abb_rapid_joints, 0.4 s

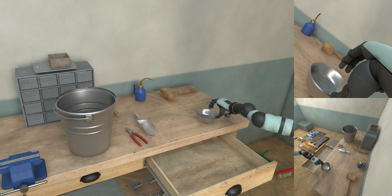R joints -34 -22 121 36 -27 -5, 402 90 971, 54 0 -84, 84 0 54, 52, tips 15 13 125, 23 80 126, 5 80 125, -11 40 66, -27 37 60. Torso joints 393. Base. Camera -517 1007 1646, 80 -41 -44, -44 -90 4
MoveAbsJ [-33.9,-22.0,120.7,36.3,-27.4,-5.5], vmax, fine, tool0;
g_MoveTo 51.7;
Set_thumb [15.2,13.1,124.6];
Set_index [23.4,79.7,125.7];
Set_middle [5.0,79.9,125.4];
Set_ring [-11.3,39.9,66.4];
Set_little [-27.0,37.5,59.9];
Set_torso [393.1];
Set_base [0.0,0.0,0.0];

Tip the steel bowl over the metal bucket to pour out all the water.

MoveAbsJ [-35.1,-23.0,120.2,36.9,-26.0,-4.6], vmax, fine, tool0;
g_MoveTo 29.1;
Set_thumb [15.2,24.8,124.6];
Set_index [22.4,68.6,125.7];
Set_middle [5.0,69.3,125.3];
Set_ring [-11.2,39.9,66.3];
Set_little [-27.1,37.7,60.6];
